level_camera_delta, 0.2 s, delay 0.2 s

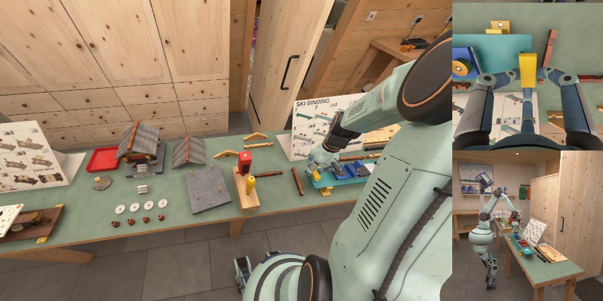R 377 584 356, 2 100 -3, -93 3 37, 26, tips 0 -20 146, 20 11 146, -18 10 146. Base. Head -9 52. Camera 678, 0 78 62, 100 0 0

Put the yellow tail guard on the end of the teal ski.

R513514496500503498485t500511495i486490493m510493495
